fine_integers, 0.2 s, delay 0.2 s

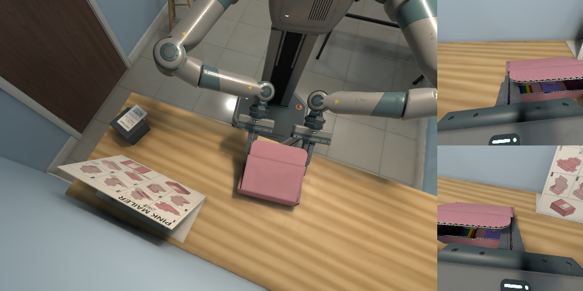R 664 -102 938, 83 -1 -55, -5 -100 -5, 2. L 665 98 938, 83 0 -55, 3 -100 5, 2. Base. Camera 954 -107 1753, -37 -13 -92, -23 97 -5
66361,-10169,93790,-27467,994,-14725,199,66530,9766,93816,27384,795,14717,202,0,0,0

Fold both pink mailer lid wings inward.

66144,-9976,93295,-27202,728,-15181,0,66368,9636,93328,27176,609,15192,0,-10,4,-1
